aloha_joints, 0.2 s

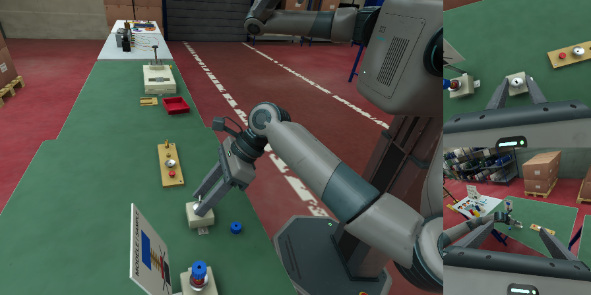R joints 82 31 -34 140 -99 90 68, 467 -24 466, 47 71 -53, 66 -68 -33, 128. L joints 40 47 -45 117 -146 89 56, 650 316 53, 53 8 -84, 14 -99 -1, 46. Torso joints 780. Camera 632 749 496, -5 -84 -54, -100 1 6
[0.691, 0.816, -0.782, 2.037, -2.549, 1.559, 0.978, 0.36, 1.425, 0.542, -0.590, 2.452, -1.726, 1.571, 1.193, 1.00, 0.780]

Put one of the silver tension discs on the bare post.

[0.693, 0.817, -0.782, 2.036, -2.547, 1.560, 0.977, 0.36, 1.425, 0.542, -0.591, 2.452, -1.726, 1.571, 1.193, 1.00, 0.780]
